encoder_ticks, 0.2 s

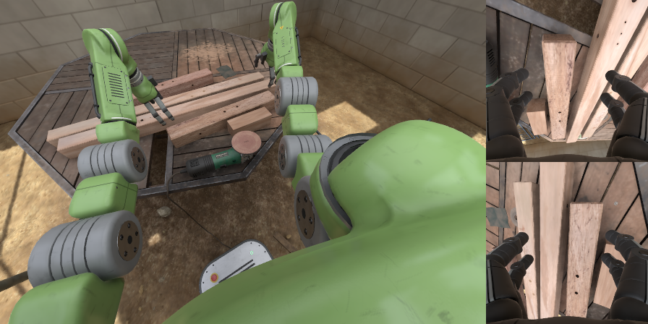R joints 29 65 27 20 149 108 -64, 717 -525 211, 37 -12 -92, -93 -6 -36, 104, tips 18 -60 147, 18 60 147, -18 60 147, -18 -60 147. L joints -16 73 2 44 140 132 -28, 721 -26 205, 17 -20 -96, 99 4 17, 104, tips 18 60 147, 18 -60 147, -18 -60 147, -18 60 147. Torso joints 593. Camera 95 -39 646, 47 -27 -84, -50 -87 0
2373,2784,2354,2276,3749,3276,1317,104,18,-60,147,18,60,147,-18,60,147,-18,-60,147,1867,2873,2068,2545,3646,3553,1727,104,18,60,147,18,-60,147,-18,-60,147,-18,60,147,593

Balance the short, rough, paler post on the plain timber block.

2373,2789,2349,2277,3748,3278,1316,104,18,-60,147,18,60,147,-18,60,147,-18,-60,147,1867,2877,2068,2540,3647,3551,1728,104,18,60,147,18,-60,147,-18,-60,147,-18,60,147,574
